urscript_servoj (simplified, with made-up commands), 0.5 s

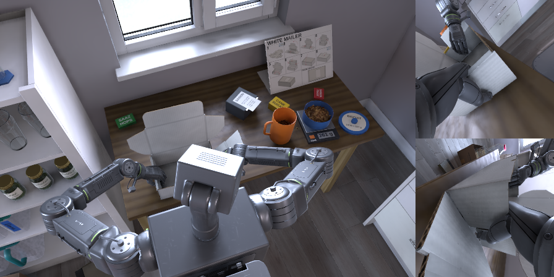R joints 48 57 -80 111 50 -28 -36, 480 -154 26, 54 -6 -84, 6 100 -3, 5, tips 12 27 105, 17 45 106, 3 45 104, -11 44 102, -24 44 92. L joints 69 44 -98 94 106 -41 -57, 458 100 26, 1 -2 -100, 2 100 -2, 12, tips 13 -30 103, 17 -54 105, 3 -55 105, -11 -56 102, -24 -55 92. Torso joints 705. Base. Camera -223 55 1261, 55 -15 -82, -31 -95 -3
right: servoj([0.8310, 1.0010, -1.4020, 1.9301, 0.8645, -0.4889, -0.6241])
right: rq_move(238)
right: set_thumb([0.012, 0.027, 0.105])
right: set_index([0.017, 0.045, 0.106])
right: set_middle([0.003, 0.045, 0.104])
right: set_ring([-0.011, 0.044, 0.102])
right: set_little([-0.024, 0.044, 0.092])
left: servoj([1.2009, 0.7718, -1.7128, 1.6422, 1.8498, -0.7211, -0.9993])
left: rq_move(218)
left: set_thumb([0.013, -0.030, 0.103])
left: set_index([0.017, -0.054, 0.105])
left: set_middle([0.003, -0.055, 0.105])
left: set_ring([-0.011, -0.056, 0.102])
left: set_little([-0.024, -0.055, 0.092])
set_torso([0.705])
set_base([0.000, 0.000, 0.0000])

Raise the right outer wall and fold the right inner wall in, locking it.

right: servoj([0.8332, 0.9983, -1.4025, 1.9263, 0.8667, -0.4887, -0.6262])
right: rq_move(61)
right: set_thumb([0.013, -0.003, 0.103])
right: set_index([0.018, 0.073, 0.105])
right: set_middle([0.003, 0.072, 0.105])
right: set_ring([-0.011, 0.072, 0.102])
right: set_little([-0.023, 0.073, 0.092])
left: servoj([1.1903, 0.7646, -1.7132, 1.6209, 1.8619, -0.7291, -1.0121])
left: rq_move(255)
left: set_thumb([0.014, -0.039, 0.100])
left: set_index([0.017, -0.046, 0.103])
left: set_middle([0.003, -0.051, 0.104])
left: set_ring([-0.011, -0.055, 0.102])
left: set_little([-0.024, -0.054, 0.091])
set_base([0.000, 0.000, 0.0003])
